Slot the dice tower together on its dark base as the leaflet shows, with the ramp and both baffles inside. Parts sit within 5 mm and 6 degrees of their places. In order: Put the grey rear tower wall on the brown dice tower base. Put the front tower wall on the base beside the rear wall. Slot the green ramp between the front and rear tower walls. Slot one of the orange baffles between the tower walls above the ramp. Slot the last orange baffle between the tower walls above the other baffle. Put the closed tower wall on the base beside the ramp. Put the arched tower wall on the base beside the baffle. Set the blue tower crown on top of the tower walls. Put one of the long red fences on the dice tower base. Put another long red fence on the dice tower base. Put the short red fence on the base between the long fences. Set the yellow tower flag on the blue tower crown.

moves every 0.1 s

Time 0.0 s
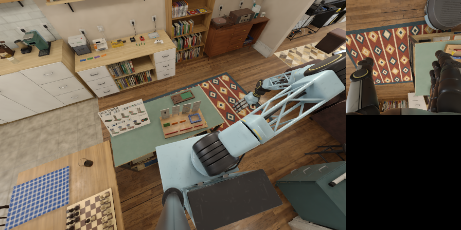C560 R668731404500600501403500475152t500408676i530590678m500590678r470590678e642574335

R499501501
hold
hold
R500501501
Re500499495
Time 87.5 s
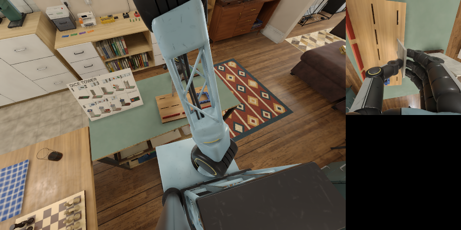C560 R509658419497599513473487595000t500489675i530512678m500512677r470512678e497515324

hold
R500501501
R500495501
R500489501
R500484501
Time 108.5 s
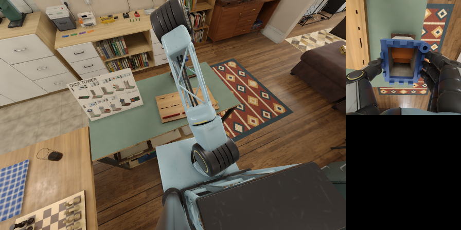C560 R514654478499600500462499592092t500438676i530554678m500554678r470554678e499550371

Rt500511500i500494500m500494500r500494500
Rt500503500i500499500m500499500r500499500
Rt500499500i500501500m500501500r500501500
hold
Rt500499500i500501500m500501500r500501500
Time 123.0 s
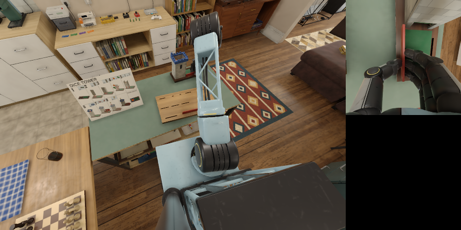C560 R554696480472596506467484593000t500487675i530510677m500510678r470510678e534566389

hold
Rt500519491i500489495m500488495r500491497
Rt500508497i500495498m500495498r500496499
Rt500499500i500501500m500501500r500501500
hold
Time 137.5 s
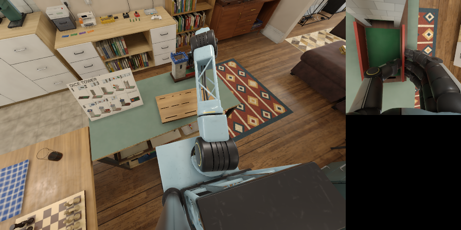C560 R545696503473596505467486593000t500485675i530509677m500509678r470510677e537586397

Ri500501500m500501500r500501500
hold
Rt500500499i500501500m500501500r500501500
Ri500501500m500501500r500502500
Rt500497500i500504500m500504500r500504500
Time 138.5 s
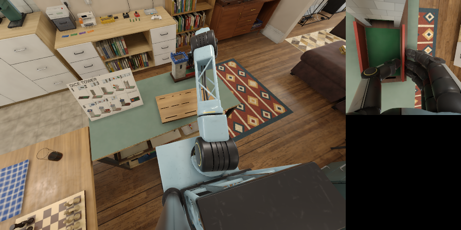C560 R545696503473596505467486593011t500481675i530514678m500515678r470515677e537586397

Rt500500501r500501501
Rr500501501
hold
R500499501t500496500i500504500m500504500r500504500
R500493501t500493500i500508500m500508500r500507500
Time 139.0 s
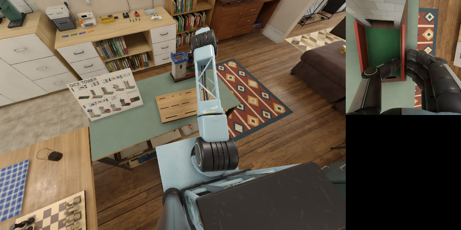C561 R545695503473596505467486593016t500479676i530518678m500518678r470518678e537585397

R500487501t500491500i500509500m500509500r500509500
R500482501m500507500
R505481498
R513480492
R519480480500501499500
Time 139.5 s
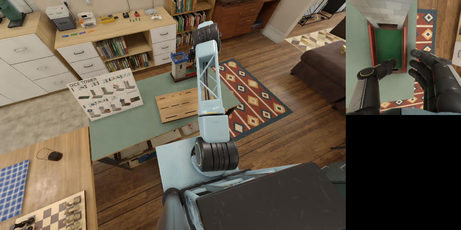C561 R549684500473596505467485593032t500472676i530526678m500527678r470526678e538578394

R522482466500501498500
R520485454500501497500e492445473
R517490447500501497500e490446469
R514494444500501496500e491449467
R512496441500501496500e492452466
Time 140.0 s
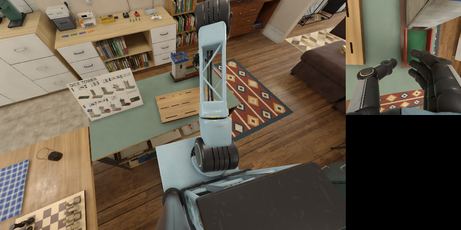C561 R558677476477597508469485594032t500471676i530526678m500527678r470526678e535551381

R510498439499501496500
R509500438499501496500
R507502438500501496500
R506503438500501496500
R506503439499501496500e496469466
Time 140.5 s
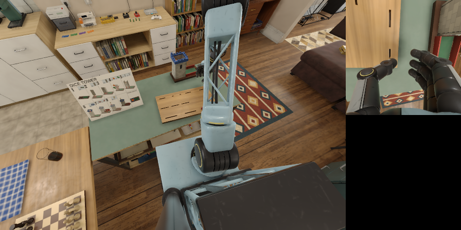C560 R563677439484598511470485594032t500471676i530526678m500527678r470526678e534530362

R506504439499502496500e497472467
R506505438500502496500e501473466
R506506438500501496500
R506507439500501496500
R506509440500501496500
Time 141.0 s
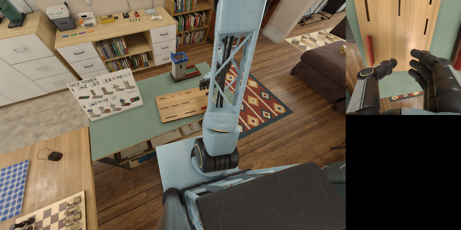C561 R566679405492599513472485595032t500471676i530526678m500527678r470526678e536517345

R507511442500501496500
R507513450500501497500
R506514462499501498500
R504514478499501499500e509499498
R501512491e506502503
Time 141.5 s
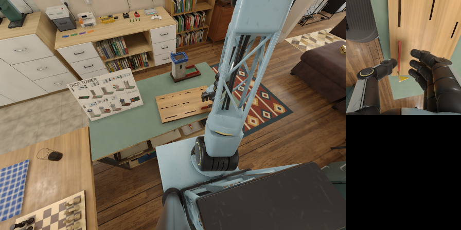C560 R569686384496599514473485595032t500471676i530526678m500527678r470526678e544512337

R500508498e504501502
Re502499499
hold
hold
hold
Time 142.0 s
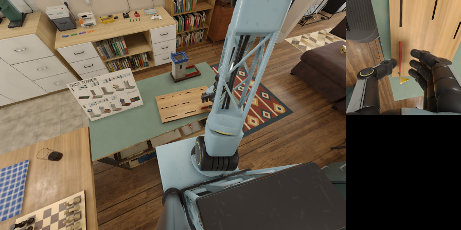C560 R569687383496599513473486595032t500471676i530526678m500527678r470526678e544513339

R501506501t500501500m500498500r500498500
R501512501t500505500i500496500m500495500r500495500
R501518501m500494500r500494500
R500520501t500505500i500496500m500494500r500494500
R500518501t500505500i500496500m500494500r500494500
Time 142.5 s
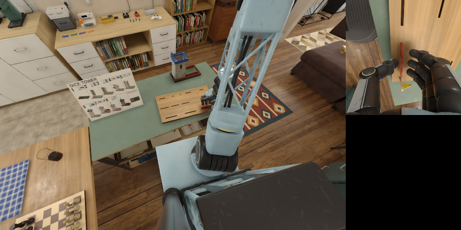C560 R570694383496599513473486595020t500476676i530522678m500520678r470520678e550516344

R500512501t500505500i500496500m500494500r500494500
R500506501t500505500i500496500m500494500r500494500
Rt500505500i500496500m500494500r500494500
Rt500505500i500496500m500494500r500494500
Rt500505500i500496500m500494499r500494499
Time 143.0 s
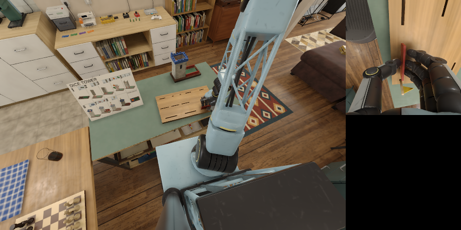C560 R570696383496599513473486595005t500483676i530516678m500511679r470511679e555518346

Rt500505500i500496500m500494499r500495499
Rt500500499i500496501m500499500r500499500
Rt500500499i500496500
Ri500495500
Ri500499499m500498499r500498499
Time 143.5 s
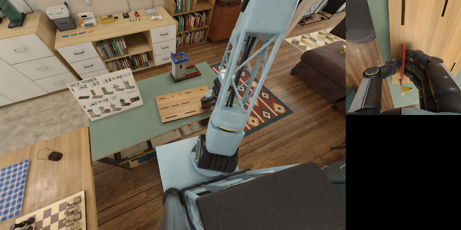C560 R570696383496599513473486595004t500483676i530510678m500510679r470510679e555518346

Rt500512495i500495498m500493497r500493497
Rt500523489i500490495m500487494r500487494
Rt500531483i500485493m500483492r500484492
R500500501t500529485r500484493
R500495501t500528485
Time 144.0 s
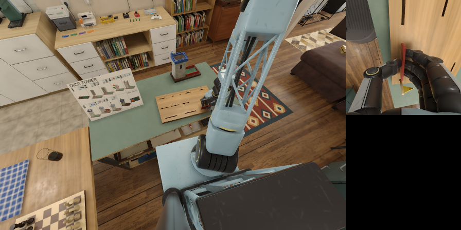C560 R570696383496599513473486595000t500486675i530509677m500508678r470508678e555518346

R499489501
R499484501
R499483503500499499500
R495484510499496499500
R490486520499491499500
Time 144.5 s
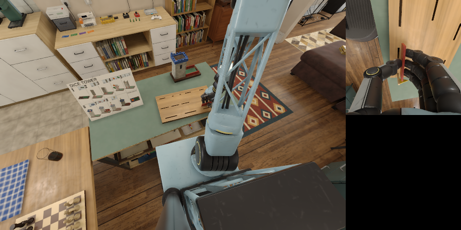C560 R568687386496599513469486594000t500485675i530509677m500508678r470508678e545514340

R485487534499485499500
R483488544498480499500
R486491551498475498500e481509514
R493495555498472498500e490513520
R500494557499472499500e500514521
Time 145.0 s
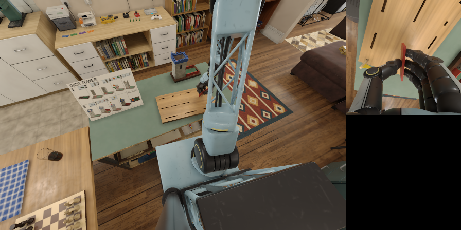C560 R562681408494600508435490575000t500485675i530509677m500508678r470508678e535518347

R505491558500473500500e506514520
R504487558500475501500
R503485558500476500500
R502484559500476500500
R500484559500477501500
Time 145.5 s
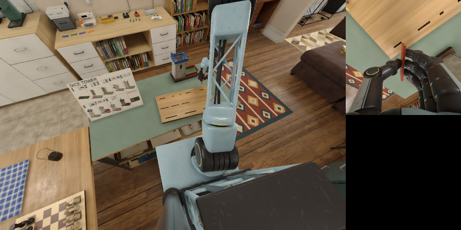C560 R564672442491600502406491532000t500485675i530509677m500508678r470508678e538527359

R500485560500477501500e510521523
R499487560500477501500e509525525
R496491561501477502500e511529528
R496496561501478502500
R496503559501479502500
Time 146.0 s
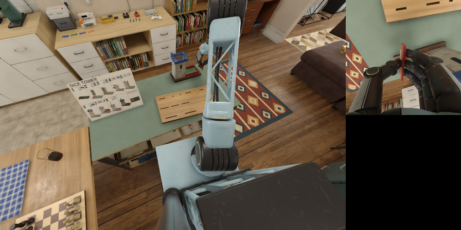C560 R563666474489599497401489490000t500485675i530509677m500508678r470508678e543544376

R496511555501480502500
R495520547501483502500
R496530539501487502500
R496538528501491502500
R497543518502494501500
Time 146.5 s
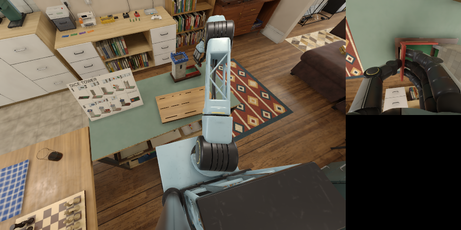C561 R561680495487599494408486465000t500485675i530509677m500508678r470508678e549572392

R498536510
R498525504e498506503
R499514502e497499500
R499506501500500500500
R500502501
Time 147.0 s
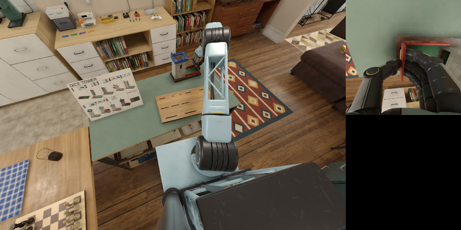C561 R561688496487599495408486463000t500485675i530509677m500508678r470508678e549580395

hold
hold
hold
hold
hold
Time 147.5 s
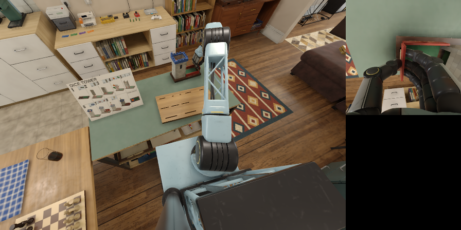C560 R561688496487599495408486463000t500485675i530509677m500508678r470508678e549580395

hold
hold
hold
R500503501
R500505501500499501500
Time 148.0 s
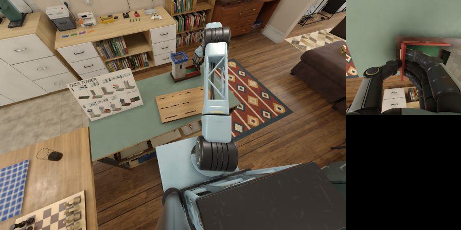C560 R561688496487599495408486463000t500485675i530509677m500508678r470508678e549580395

R500507501500498502500
R500507501
R500508501
R499508501
R500507501
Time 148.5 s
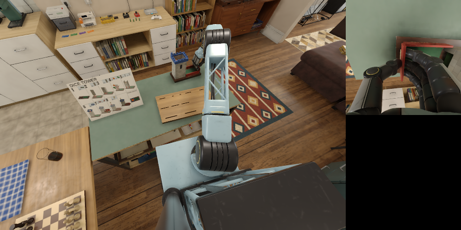C561 R561692496486599494409485461000t500485675i530509677m500508678r470508678e551581396

R500506501
R500507501
R500508502
R500507502
R500506501
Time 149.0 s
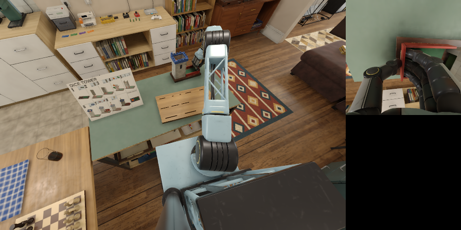C560 R561694496486599494409485461000t500486675i530509677m500508678r470508678e551583396

R500508501
R500508501
R500507502
R500505502
hold
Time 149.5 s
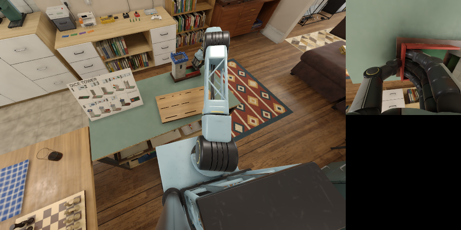C560 R561696496486599494409485461000t500486675i530509677m500508678r470508678e551584397

R500505501
R500502501
hold
hold
hold
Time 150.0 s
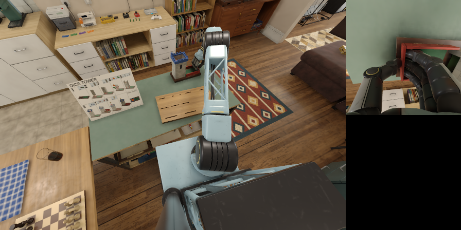C560 R561696496486599494409485461000t500486675i530509677m500508678r470508678e551584396

hold
hold
Rt500520491i500490496m500488495r500489495
Rt500506498i500497499m500496499r500497499
Rt500499500i500501500m500501500r500501500
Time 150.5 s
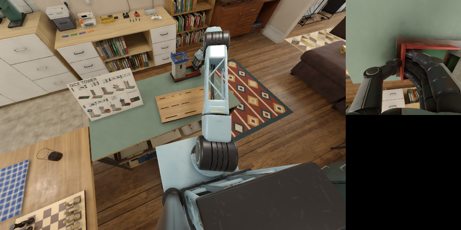C560 R561696496486599494409485461001t500485676i530510677m500509678r470509678e551584396

hold
Ri500501500r500501500
Rt500500499m500501500
Rt500497500i500503500m500503500r500503500
Rm500503499r500503499
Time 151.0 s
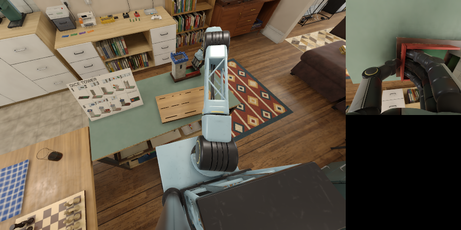C560 R561696496486599495409485461007t500482675i530512677m500512678r470511678e551584396

Rt500497500
Ri500503500m500504500r500504500
Rt500500501r500504500
Rm500503501r500503501
Rt500501500i500502500
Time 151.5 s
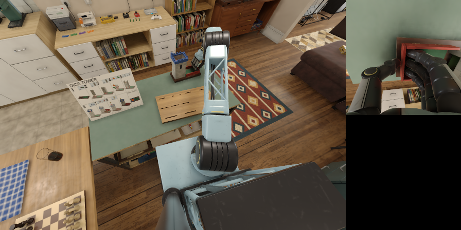C560 R561696496486599495409485461012t500480676i530516677m500516678r470516678e551584396

hold
Ri500501501
R500500501t500498500i500502501m500502500r500502500
R500495501t500494501i500505501m500506500r500506500
R499488501t500491500i500508500m500509500r500509500
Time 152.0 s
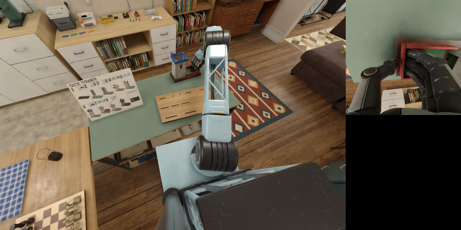C561 R561695496486599495409485461016t500479676i530519678m500519678r470519678e551583396

R500482501t500492500i500508500m500508500r500508500
R501479497
R506480484
R511482470499501500500
R514485458
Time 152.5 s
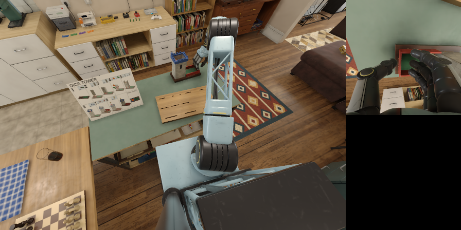C561 R563684489486599495409485462031t500472676i530526678m500526678r470526678e552569391

R516489451499502500500
R516492445499502499500e502447467
R516494440500502499500e500449465
R516496437499502499500e503453464
R516498437499502499500e506459465
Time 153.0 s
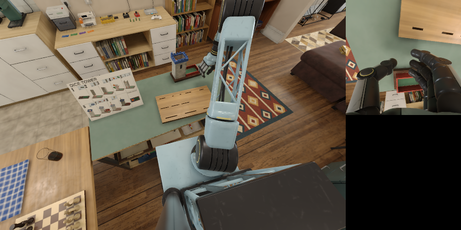C560 R572679458487599496407486465032t500471676i530527678m500526678r470526678e554543374

R516500438499502500500e506463466
R515501437499502500500
R516501437499502499500
R517502437499502499500
R516503438499502499500
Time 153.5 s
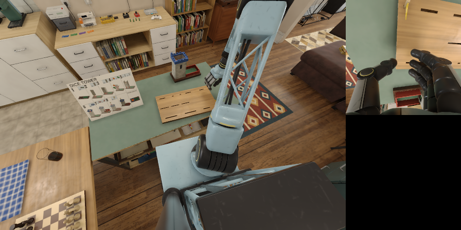C560 R582679419487599498406487469032t500471676i530527678m500526678r470526678e558525356

R516503439498502499500e506478469
R516504443498502499500e506482473
R515506451499502500500e508486477
R512508465
R507509481
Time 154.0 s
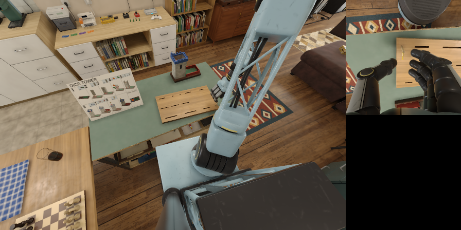C560 R589682393488599498405488472032t500471676i530527678m500526678r470526678e562517343

R503507493499500499500
hold
hold
hold
hold
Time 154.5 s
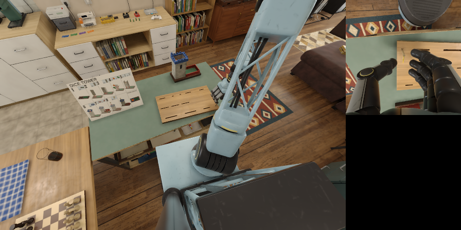C561 R590683392489599497405488473032t500471676i530527678m500526678r470526678e563518343

R500507501
R500513501
R500519502
R500521501
R500518501500501500500
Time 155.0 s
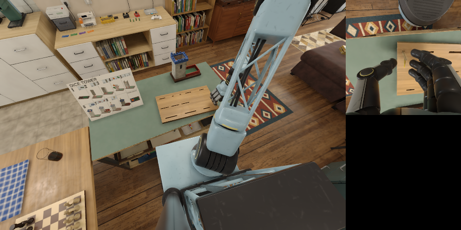C561 R590690392489599497405488473032t500471676i530527678m500526678r470526678e565521348

R500513501
R499507501
hold
hold
hold
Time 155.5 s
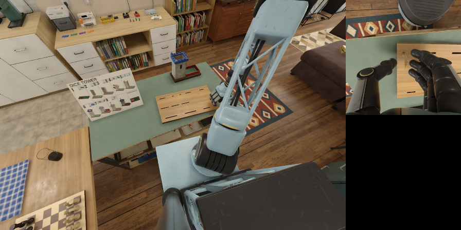C560 R590693392488599497404488473032t500471676i530527678m500526678r470526678e567523350

Rt500520497i500512500m500485497r500512500
Rt500521496m500483494
Rt500521496i500512500m500483494r500512500
Rt500514496i500508499m500484492r500508499
Rt500512496m500484492
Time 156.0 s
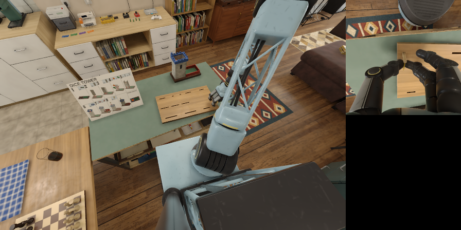C560 R590693392488599497404488473000t500491673i530541678m500511673r470541678e567523350

Rt500516493
Rt500519492i500501500r500501500
Rt500518492
Rm500482491
Rt500515493
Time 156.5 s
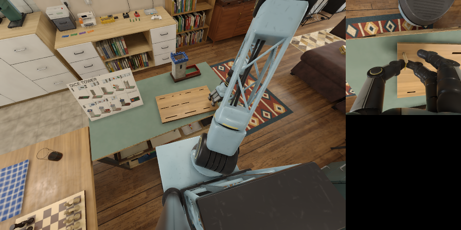C560 R590693392489599497404488473000t500494673i530543678m500514674r470543678e567523350

hold
hold
R500495501
R500488501
R499481501
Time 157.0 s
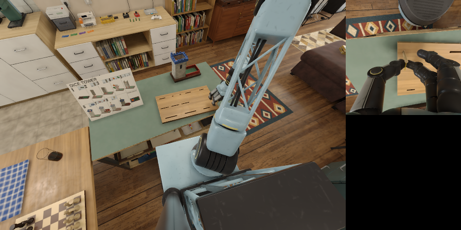C560 R590689392489599497404488473000t500495673i530543678m500514674r470543678e566521348

R497478503
R491474510500503500500e482486483
R484470518499508500500e476486485
R474467528499511499500
R469467535499514499500
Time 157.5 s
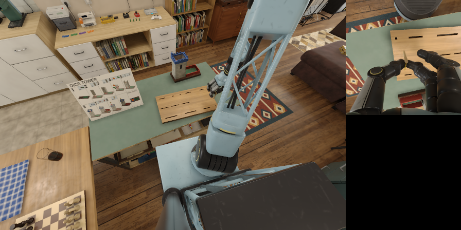C560 R581672401489599498402489486000t500495673i530543678m500514674r470543678e555515341

R465468538499516499500
R464469539499517499500
R463469539500517499500
R463470539500517499500
R463471539500517499500
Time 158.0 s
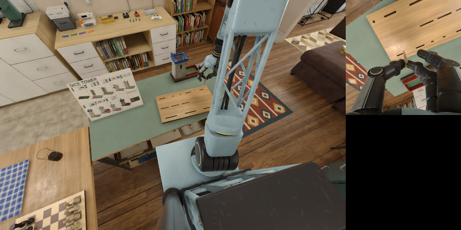C560 R561654422491600501402491518000t500495673i530543678m500514674r470543678e542512338

R464471539500518499500
R463471539500519500500e477501499
R463471539501519500500
R462473539501519500500
R462473539501519500500
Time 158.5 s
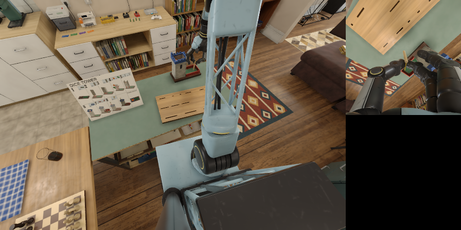C560 R544639441492600505413491548000t500495673i530543678m500514674r470543678e530514340

R461475540500519500500
R460478540500520500500
R460482541501520501500
R459486542502520501500
R458492543501520501500e473519518
